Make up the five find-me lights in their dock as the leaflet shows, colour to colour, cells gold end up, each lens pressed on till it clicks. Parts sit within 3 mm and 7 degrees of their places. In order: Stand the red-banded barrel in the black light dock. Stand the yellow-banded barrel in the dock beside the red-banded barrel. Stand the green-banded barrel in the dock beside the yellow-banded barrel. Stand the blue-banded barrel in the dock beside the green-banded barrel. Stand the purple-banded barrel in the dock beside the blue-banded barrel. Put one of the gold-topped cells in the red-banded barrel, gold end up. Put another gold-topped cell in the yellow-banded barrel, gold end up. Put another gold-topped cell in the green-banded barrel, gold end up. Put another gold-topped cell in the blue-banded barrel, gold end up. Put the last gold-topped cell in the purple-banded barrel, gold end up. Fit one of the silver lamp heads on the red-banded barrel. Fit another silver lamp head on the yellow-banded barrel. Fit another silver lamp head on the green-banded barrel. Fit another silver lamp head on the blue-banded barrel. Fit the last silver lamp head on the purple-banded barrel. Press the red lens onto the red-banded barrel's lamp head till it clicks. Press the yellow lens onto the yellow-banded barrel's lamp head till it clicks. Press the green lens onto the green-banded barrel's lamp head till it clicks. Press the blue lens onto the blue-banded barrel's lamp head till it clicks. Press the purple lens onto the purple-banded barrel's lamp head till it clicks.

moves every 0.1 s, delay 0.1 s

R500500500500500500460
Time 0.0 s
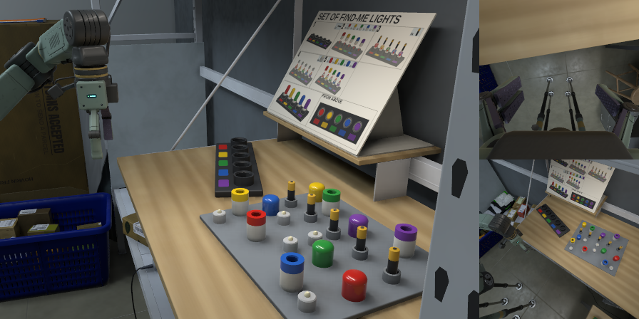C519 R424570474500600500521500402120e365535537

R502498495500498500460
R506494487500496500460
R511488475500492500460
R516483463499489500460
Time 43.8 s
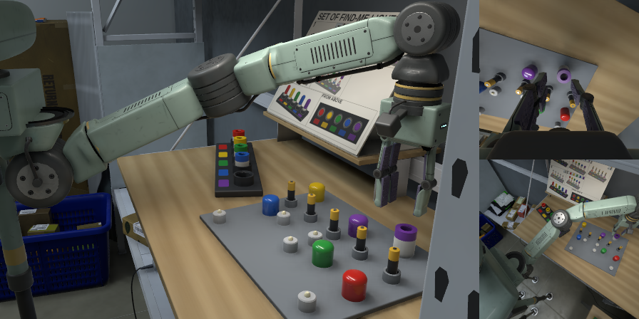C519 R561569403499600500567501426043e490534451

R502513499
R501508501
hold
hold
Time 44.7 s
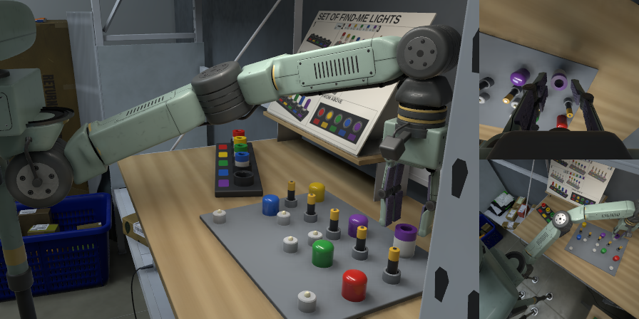C519 R562576403500600500567500426043e491537454

R500511500
R500508500
R500505499
R500502500
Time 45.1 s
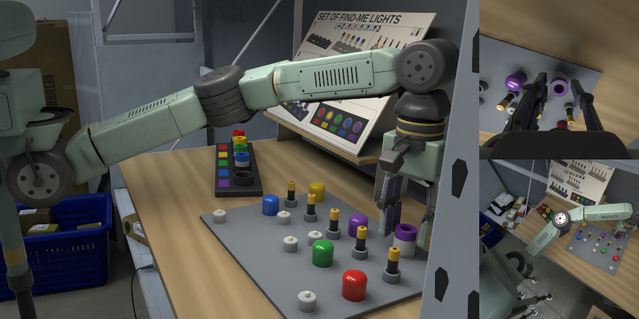C519 R562579403500600500567500426043e491539455

hold
hold
R500500500500500500479
hold
hold
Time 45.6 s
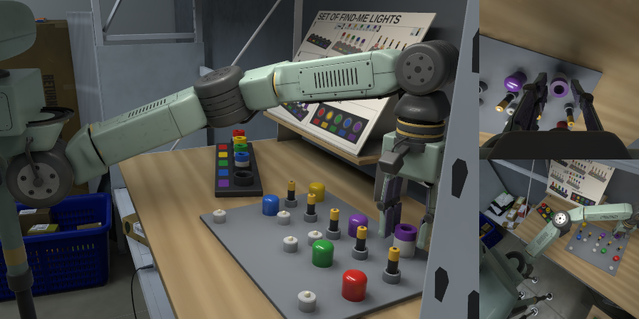C519 R562580403500600500567500426038e491539455

hold
hold
hold
hold
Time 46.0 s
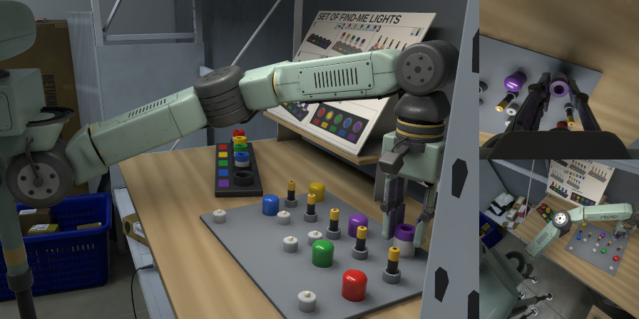C519 R562580403500600500567500426031e491539455

hold
R500495500
R500487500
R499474500
R499464501
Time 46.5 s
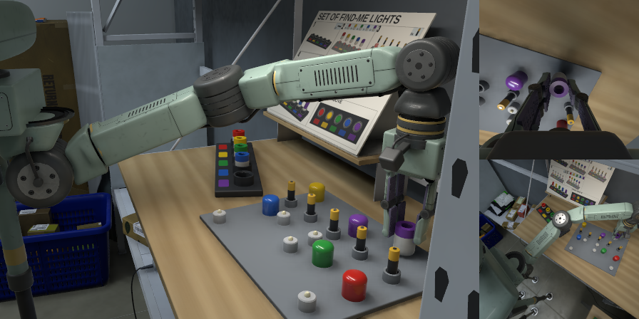C519 R562576403500600500567500426030e490536453

R493462508
R483467518
R474478530
R467488537e478485554
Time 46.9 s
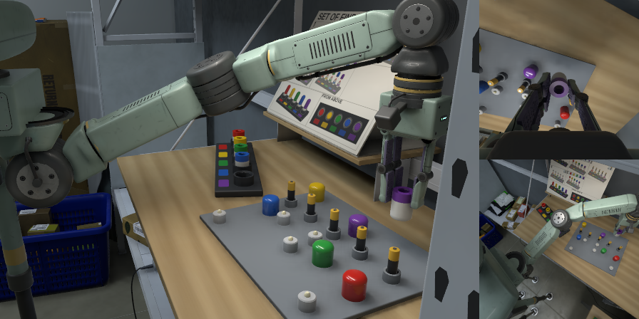C519 R559563406500600500567500426030e488531455

R463496541
R461498542
R461498543
R461498543
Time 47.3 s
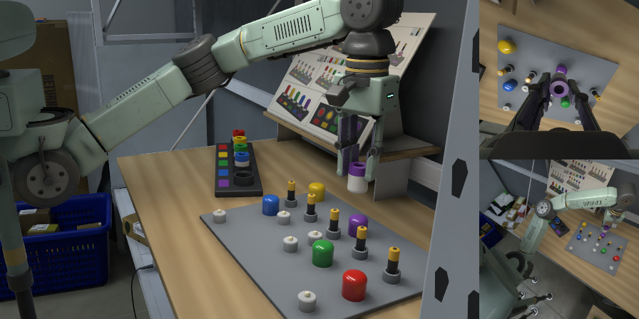C519 R543560424501600500567499426030e475525483

R461499543
R462499542
R462499542
R461498543e459500536
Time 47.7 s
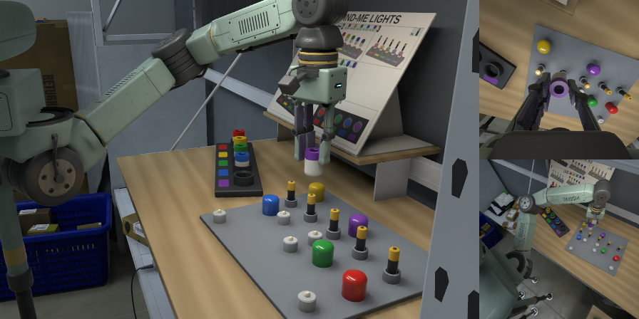C519 R529559439501600500567499426030e464525496

R461498542
R462498542
R462499542
R464500540
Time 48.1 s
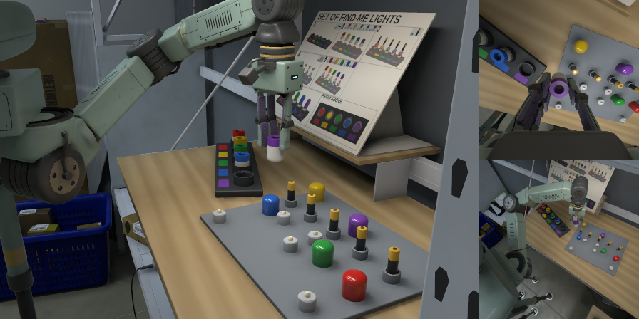C519 R511558458501600500567499426030e442527514

R470505534
R479514523
R488518513
R495514505
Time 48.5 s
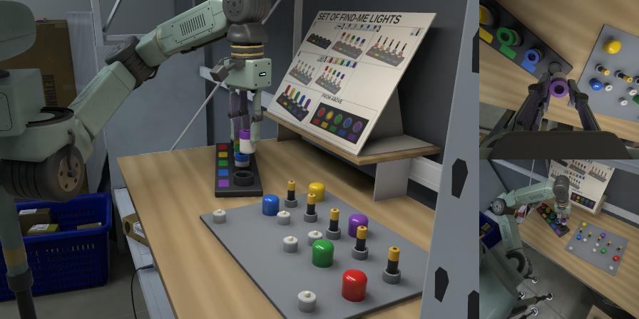C519 R500562470500600500567500426030e431532521

R499508502
R500505500
R500504500
hold
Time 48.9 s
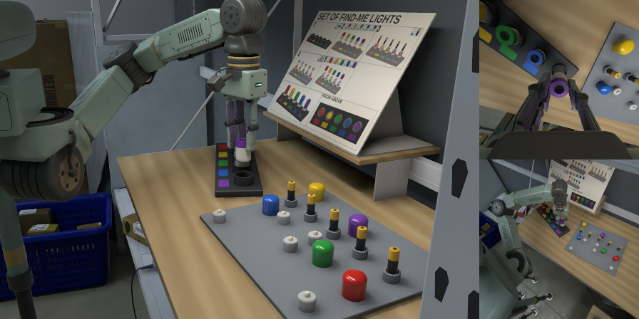C519 R500565471500600500567500426030e431533522

hold
hold
R500506500
R501512500e498503502
R501516500
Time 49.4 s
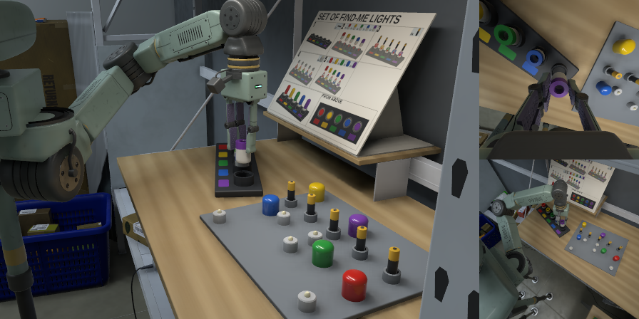C519 R500567471500600500567500426030e431534522

R500516500
R500515500
R500512500
R500511500
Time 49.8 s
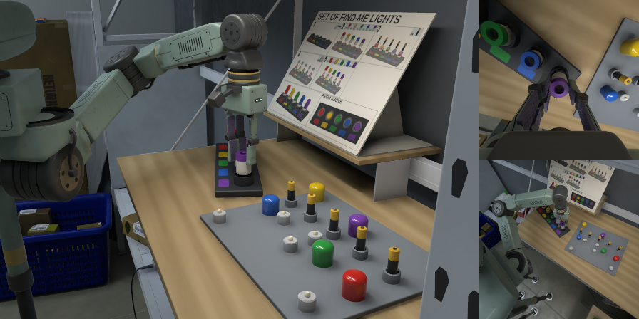C519 R500572471500600500567500426030e431536523

R500512500
R500510500
R500507500
hold
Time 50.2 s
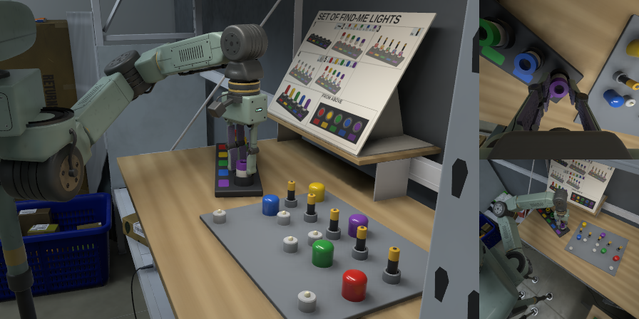C519 R500577471500600500567500426030e430539524

hold
R500501500500500500514
R500501500500500500512
hold
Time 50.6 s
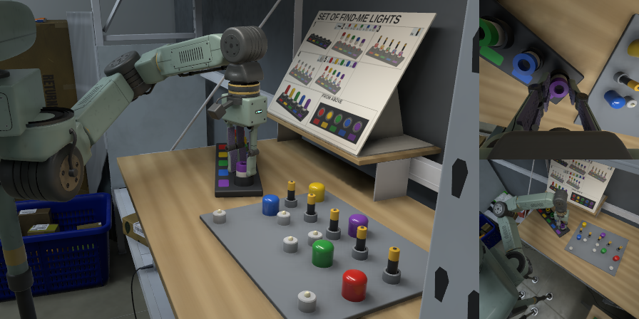C519 R500578471500600500567500426032e430539524

hold
R500499500
R500492500
R501484499500500500484
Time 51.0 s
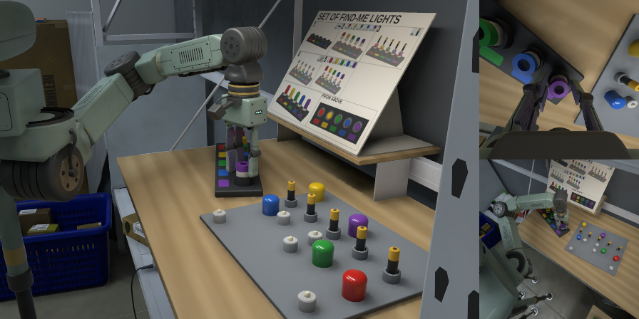C519 R500578471500600500567500426043e430539524

R506474493
R514471485
R524477474
R531487466
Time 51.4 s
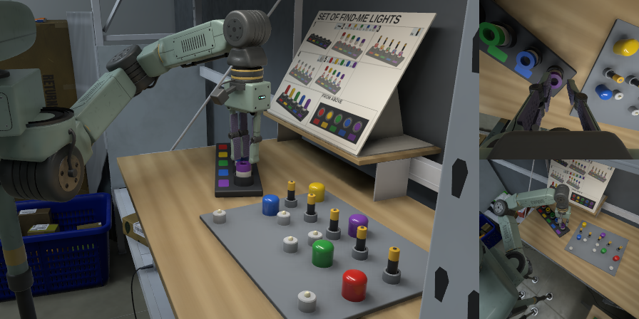C519 R504567467500600500567500426027e438533519

R536493461e541485472
R535496463
R530502468
R524510475
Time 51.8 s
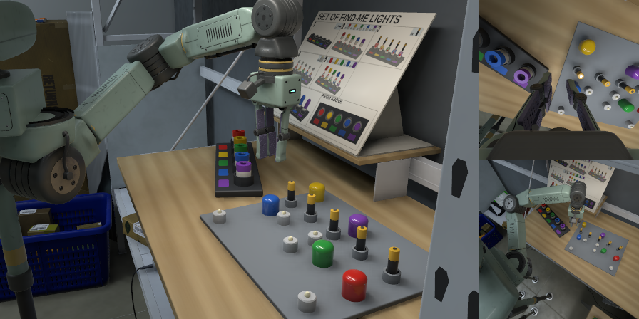C519 R516565454499600500567501426027e450528510

R514515486
R506515494
R501511499
R500506500
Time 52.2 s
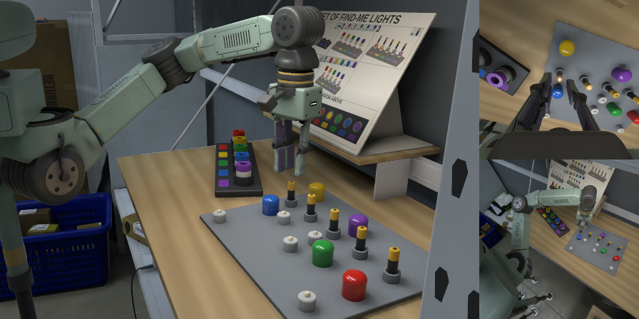C519 R523570447500600500567500426027e458530506

R500503500
hold
hold
hold
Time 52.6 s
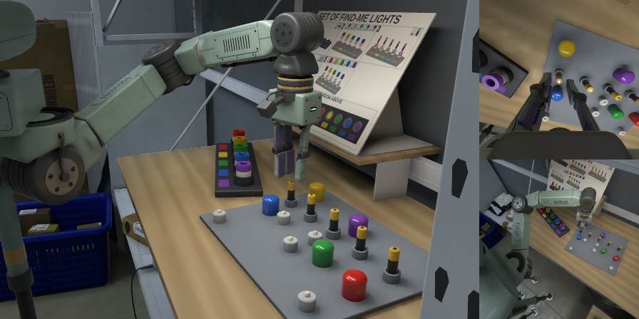C519 R523571447500600500567500426027e458530506

R500506500
R500512500
R500514500
R500510500
R500506500
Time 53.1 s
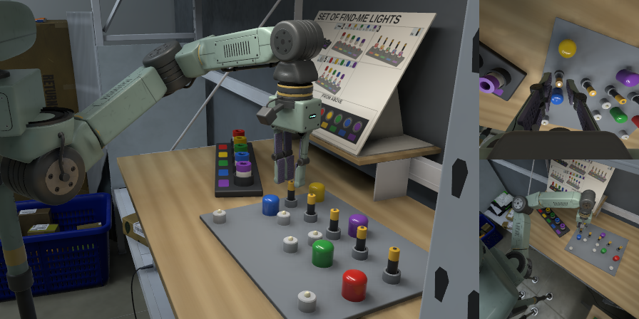C519 R523575447500600500567500426027e458532507

hold
hold
hold
R500500500500500500481
hold
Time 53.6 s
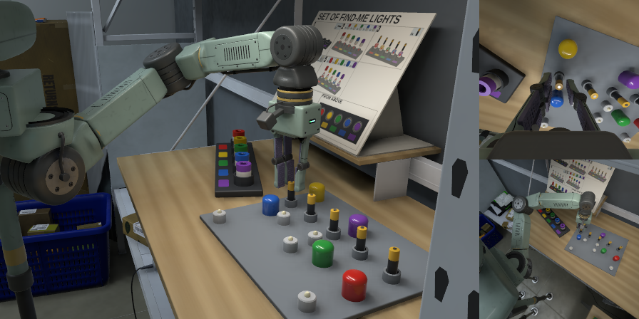C519 R523576447500600500567500426027e458533507

hold
hold
hold
hold
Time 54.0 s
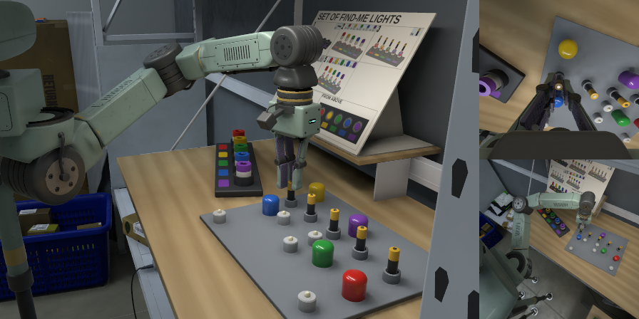C519 R523576447500600500567500426012e458533507

hold
hold
R500495500
R500486500
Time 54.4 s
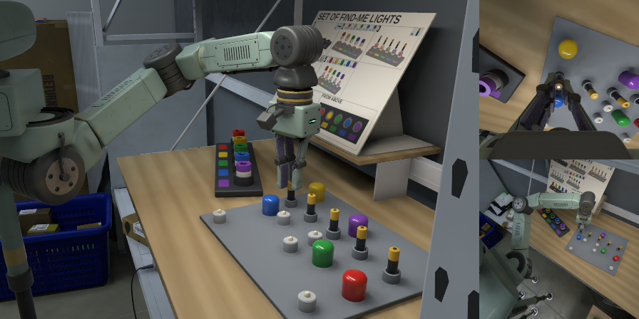C519 R523576447500600500567500426012e458532507

R500475500
R500464501
R497461509
R493465522500501500500
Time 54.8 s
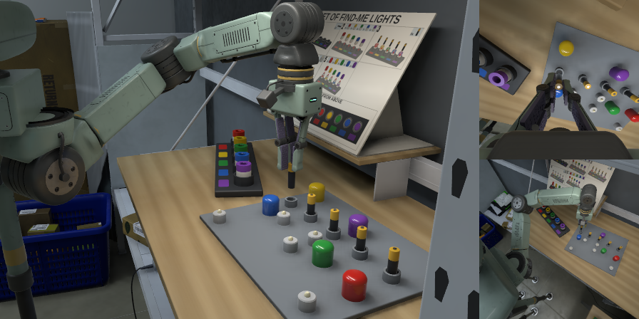C519 R522565447500600500567500426012e457529505

R489475536e477492511
R486487547500501500500
R485494553
R484497556500501501500
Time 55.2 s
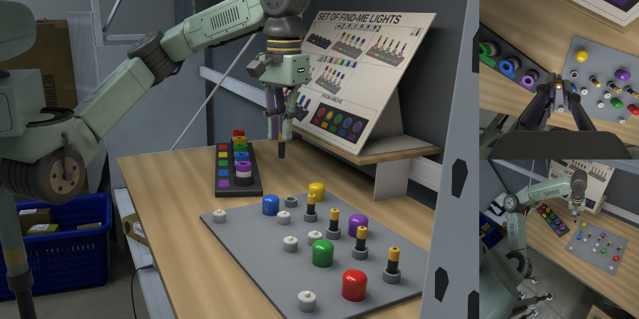C519 R517556466501600500566499425012e446527512

R484497554501502501500
R484497554
R484497555501501500500
R484497555500501500500
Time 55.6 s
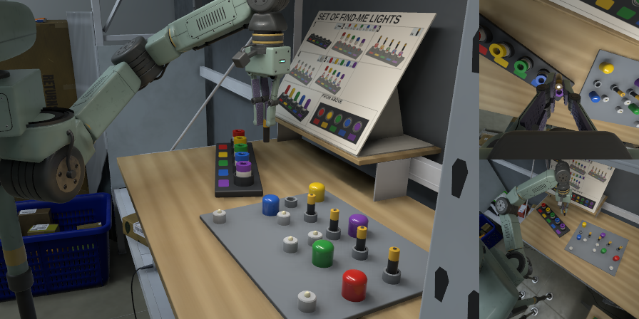C519 R511554488500600500564500423012e435531519

R484497555e473503510
R484497554501501501500e470492504
R484496553501501500500e473491502
R484496553501502500500e479500504
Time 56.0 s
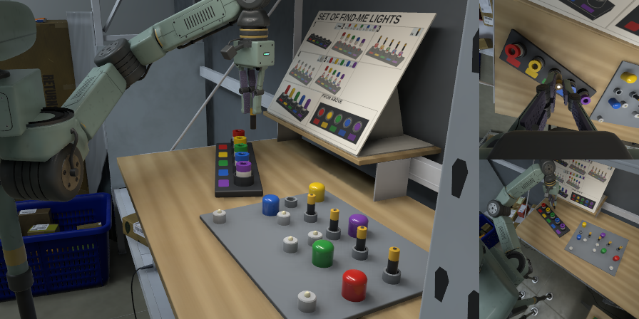C519 R504553510500600500563500422012e423531522

R485497553e485503504
R485498552e488503503
R487503544501501500500e489503503
R491513530
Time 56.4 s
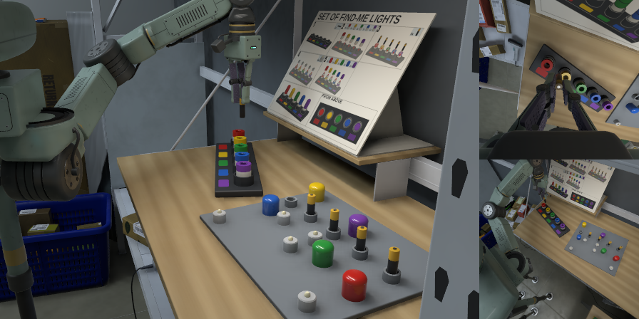C519 R498552529500600499562500422012e419532524

R496517517
R499514506
R500508501500500500500
R500505499
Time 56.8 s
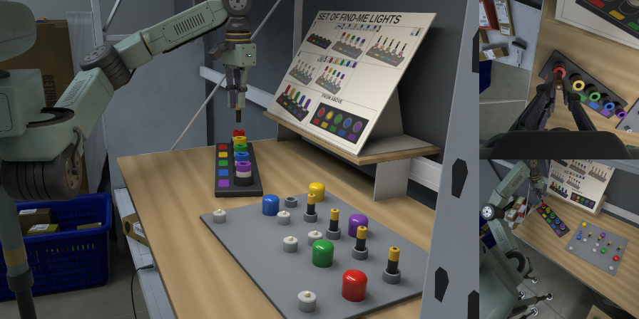C519 R497558535500600500561500421012e415535526

R500503499
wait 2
R500500500
hold
R500503500
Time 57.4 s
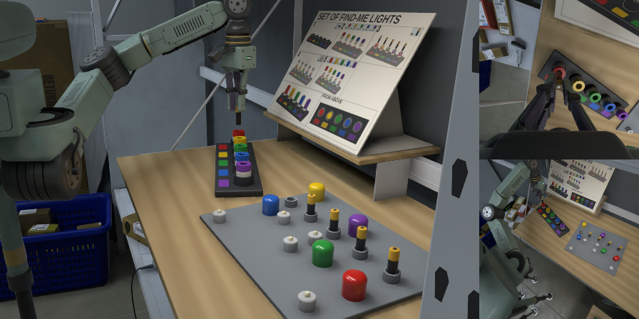C519 R497559535500600500561500421012e415536526

R500509499
R500513499
R500513500e495502501
R500514500e493496499
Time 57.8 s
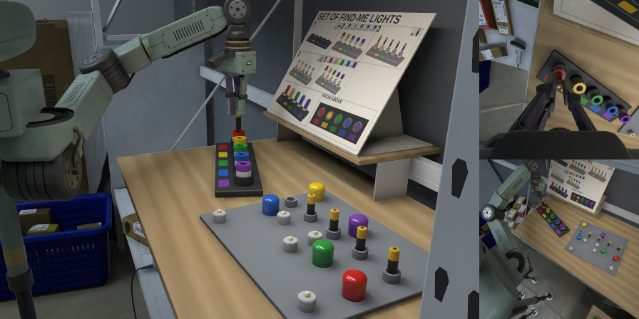C519 R497563535500600500561500421012e414537527

R500516500e492496499
R500518500
R500517500
R500514501
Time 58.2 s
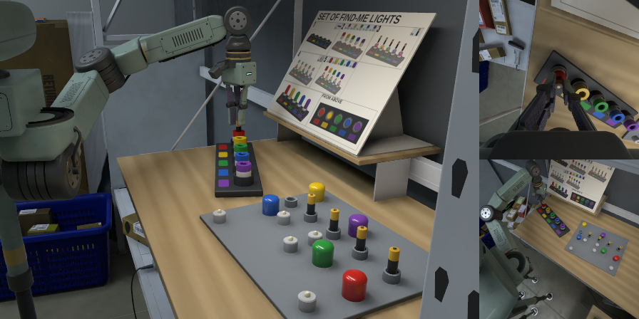C519 R497569535500600500561500421012e412537527

R500510500
R500506500
hold
hold
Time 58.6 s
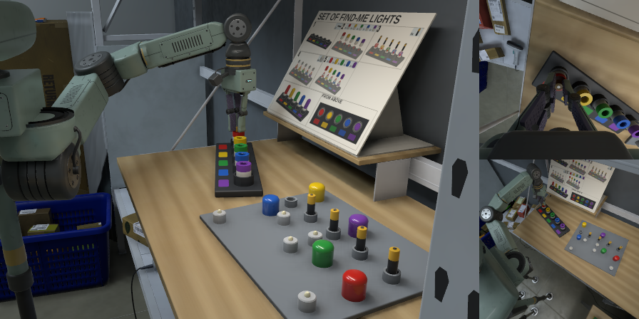C519 R497573535500600500561500421012e411539527

R500501500500500500514
hold
hold
hold
hold
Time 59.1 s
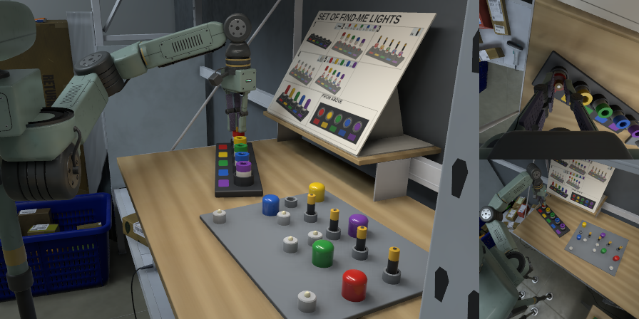C519 R497573535500600500561500421024e411539527

hold
R500498500
R500489499
R503480490
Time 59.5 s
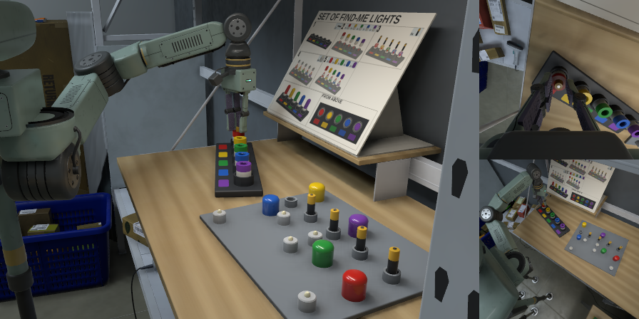C519 R497572535500600500561500421026e411538527

R508476477
R512482463
R516490453
R517497448500499500500
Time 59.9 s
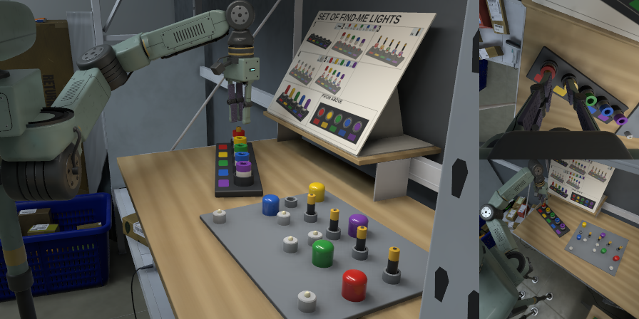C519 R500564524500600500561500421026e416534525

R518500446e520490493
R517500446e521489491
R517500446e524490490
R517500447499499500500e526491489
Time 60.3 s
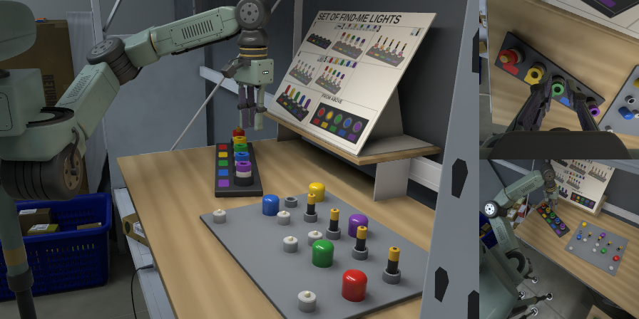C519 R507564502500600501562501422026e425529521

R517500447e527491488
R517500447e530493487
R518499446e537503488
R517500447e538505487
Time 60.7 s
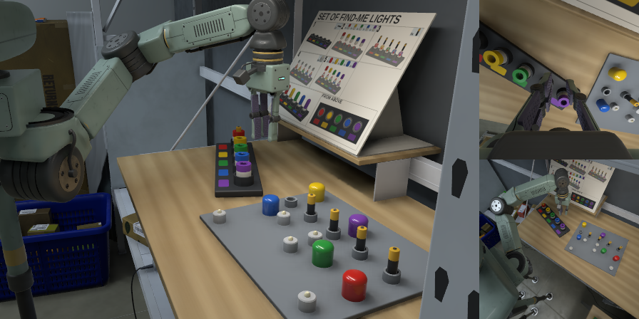C519 R514564480500600501563501422026e437527516

R517500446499499500500
R517500447
R517499447e537500477
R517500447e540506476
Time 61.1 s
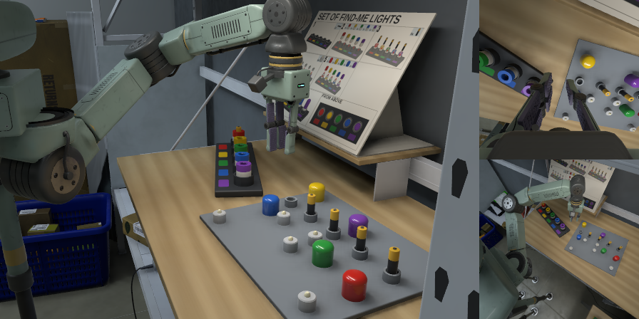C519 R521563458500600500564500423026e453527507

R517500447e537504472
R516503451
R513508459500499499500
R509514472
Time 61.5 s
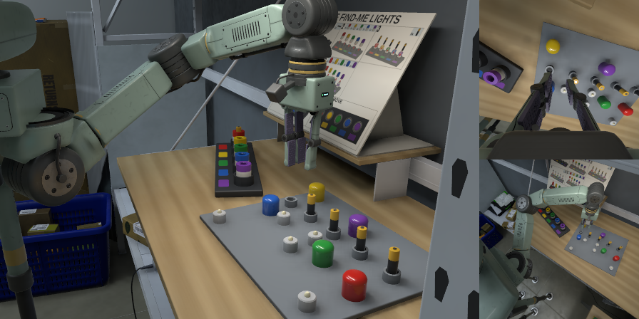C519 R528564437499600500564501423026e466527496

R505517485
R502515495
R501510499
hold
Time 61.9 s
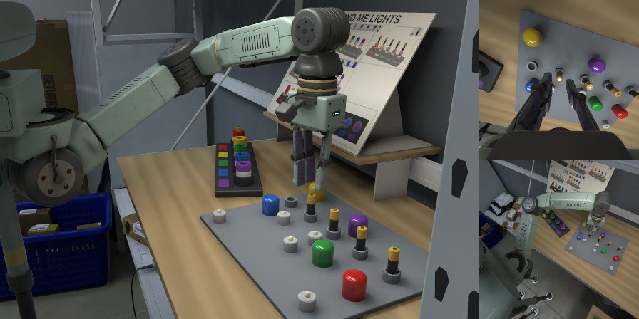C519 R530570431500600500564500423026e469529495

R500501501
hold
hold
hold
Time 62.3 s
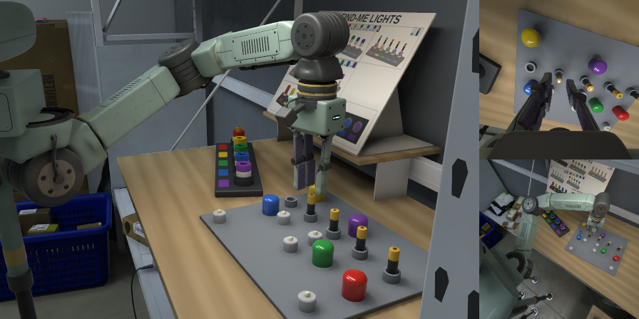C519 R530571431500600500564500423026e469530495

R500506500
R500512501
R500514501
R500511500
R499507500
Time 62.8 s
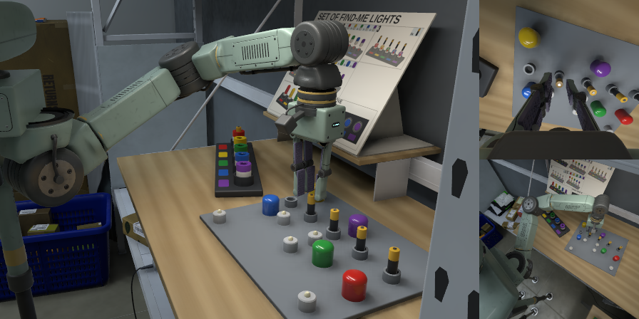C519 R530575432500600500564500423026e469532496

hold
hold
hold
R501500500500500500482
hold
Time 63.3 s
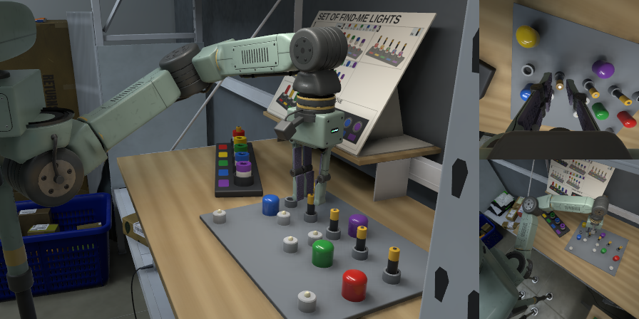C519 R530576432500600500564500423026e469532497

R500500500
hold
hold
hold
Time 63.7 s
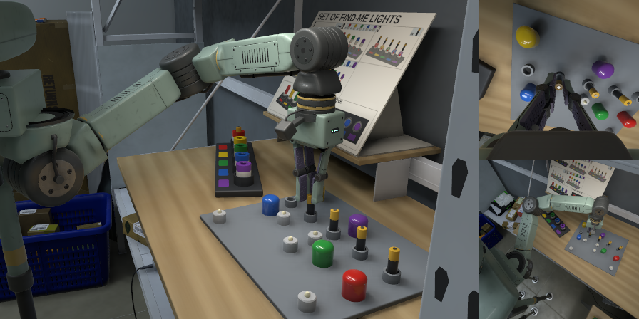C519 R530576432500600500564500423012e469532497

hold
hold
R500495500
R500486500
R500474500
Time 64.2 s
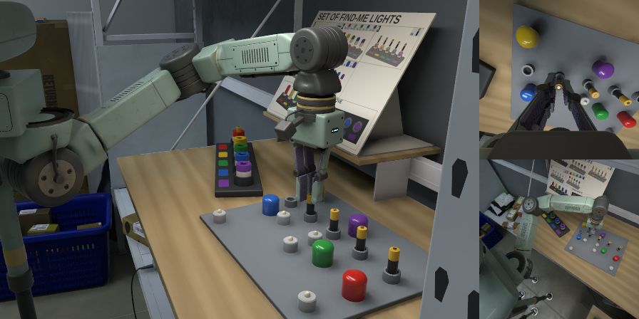C519 R530575432500600500564500423012e469531496

R500464501
R497461509
R492465522
R486475536
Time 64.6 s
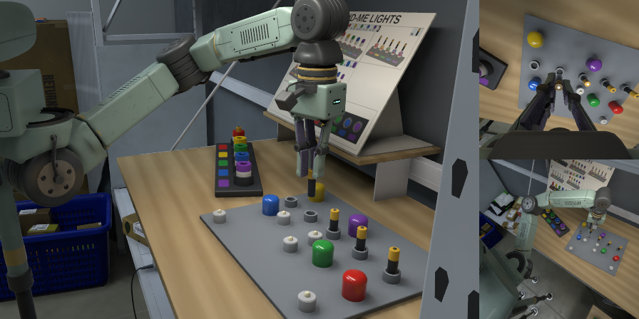C519 R529561434501600500564500423012e466526495

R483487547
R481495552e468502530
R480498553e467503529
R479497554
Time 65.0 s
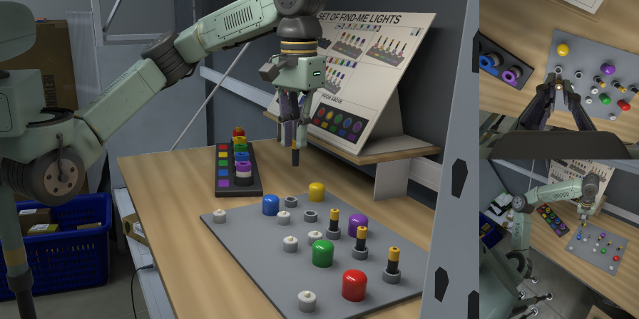C519 R522556453501600500564499423012e453526507

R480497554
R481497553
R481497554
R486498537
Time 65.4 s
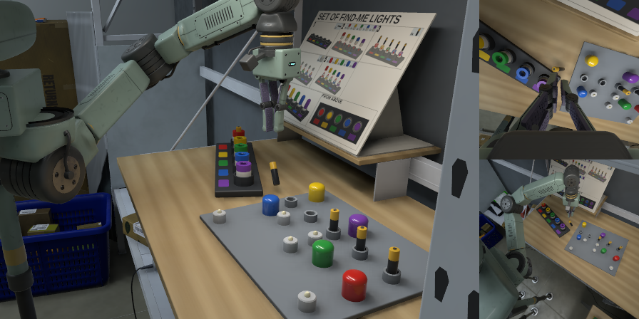C519 R514554475501600500564499423005e440530517

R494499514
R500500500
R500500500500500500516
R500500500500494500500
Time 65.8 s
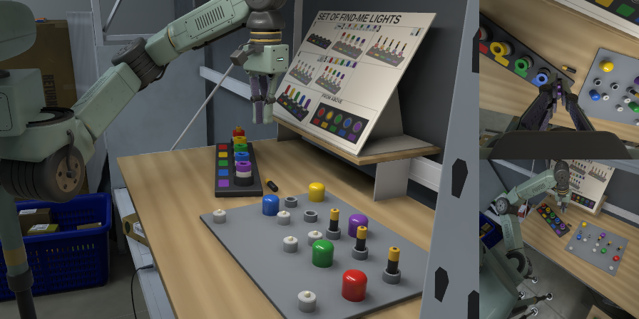C519 R511554481500600500564500423005e438531518

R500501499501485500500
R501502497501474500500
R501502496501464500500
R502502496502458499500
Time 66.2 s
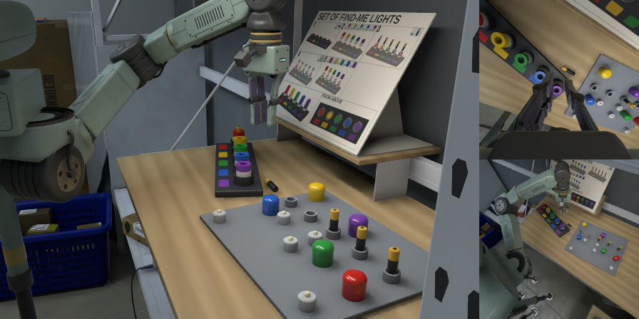C519 R511554481501600501582500443021e436527517

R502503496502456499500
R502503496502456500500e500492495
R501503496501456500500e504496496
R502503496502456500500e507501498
